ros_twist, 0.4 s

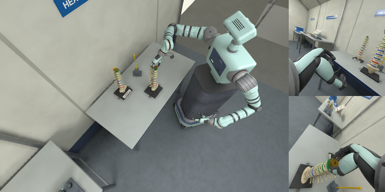R 525 -134 1101, -1 0 -100, 98 22 -1, 26, tips 11 20 104, 20 58 106, 5 59 105. L 296 268 873, 37 -85 -39, -93 -31 -20, 34, tips 13 -7 93, 13 -72 93, 5 -37 62. Base. Camera 771 592 2056, -8 -46 -89, -97 25 -4

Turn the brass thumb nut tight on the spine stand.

right_twist: {linear: {x: 0.001, y: 0.000, z: 0.001}, angular: {x: 0.00, y: 0.00, z: 2.20}}
right_gripper: {position: 0.026}
right_thumb: {thumb_x: 0.000, thumb_y: 0.000, thumb_z: 0.000}
right_index: {index_x: 0.000, index_y: 0.000, index_z: 0.000}
right_middle: {middle_x: 0.000, middle_y: 0.000, middle_z: 0.000}
left_twist: {linear: {x: 0.000, y: 0.000, z: 0.000}, angular: {x: 0.00, y: 0.00, z: 0.00}}
left_gripper: {position: 0.034}
left_thumb: {thumb_x: 0.000, thumb_y: 0.000, thumb_z: 0.000}
left_index: {index_x: 0.000, index_y: 0.000, index_z: 0.000}
left_middle: {middle_x: 0.000, middle_y: 0.000, middle_z: 0.000}
cmd_vel: {linear: {x: 0.000, y: 0.000}, angular: {z: 0.000}}
